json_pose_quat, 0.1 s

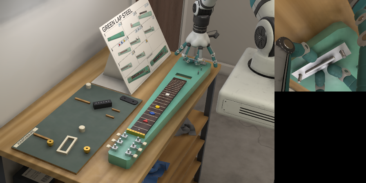R 432 -432 42, 1 7 -100, 1 100 7, 25, tips 0 -22 133, 89 -29 146, 12 16 132, -12 16 133, -100 -33 140. Base. Camera -56 1243 976, 35 -77 -54, -90 -44 4
{"arm": {"position": [0.432, -0.432, 0.042], "rotation": [0.003, 0.004, 0.999, 0.033], "gripper": 0.025, "thumb": [0.000, -0.022, 0.133], "index": [0.089, -0.029, 0.146], "middle": [0.012, 0.016, 0.132], "ring": [-0.012, 0.016, 0.133], "little": [-0.100, -0.033, 0.140]}, "base": [0.000, 0.000, 0.000]}

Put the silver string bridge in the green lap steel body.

{"arm": {"position": [0.432, -0.431, 0.042], "gripper": 0.028, "thumb": [0.000, -0.023, 0.132], "index": [0.089, -0.028, 0.146], "middle": [0.013, 0.017, 0.132], "ring": [-0.013, 0.016, 0.133], "little": [-0.101, -0.033, 0.140]}}
